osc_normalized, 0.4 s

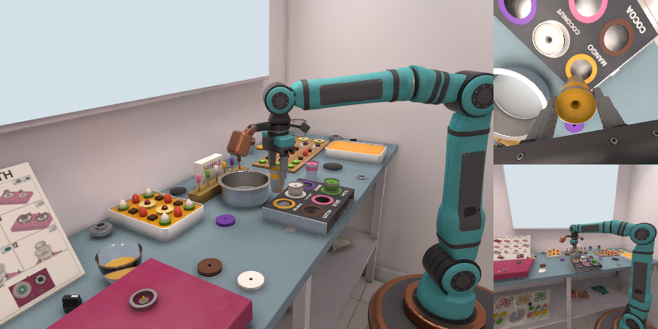R 459 445 148, 1 0 -100, -96 27 -1, 50. Base. Camera -202 1181 524, 69 -64 -33, -68 -73 -2

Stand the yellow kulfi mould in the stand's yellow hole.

[-0.035, -0.016, -0.080, 0.000, 0.000, 0.000, 0.26, 0.000, 0.000, 0.000]
